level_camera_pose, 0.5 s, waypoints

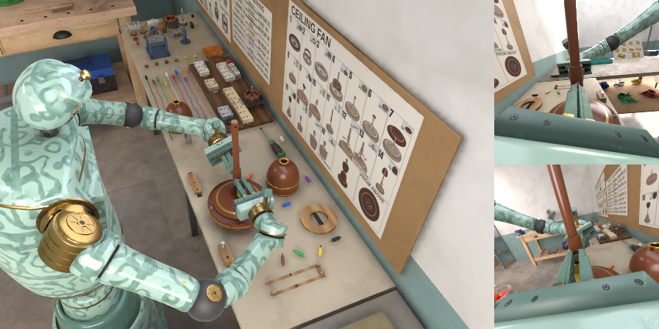R -26 938 891, -42 -2 91, 91 1 42, 10. L -50 945 954, 36 0 -93, -89 31 -34, 2. Base. Camera 1103, 0 70 72, 100 1 0
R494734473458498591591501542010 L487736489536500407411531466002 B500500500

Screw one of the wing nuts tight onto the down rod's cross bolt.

R493735473457498590590501543000 L488736488537499407453586481001
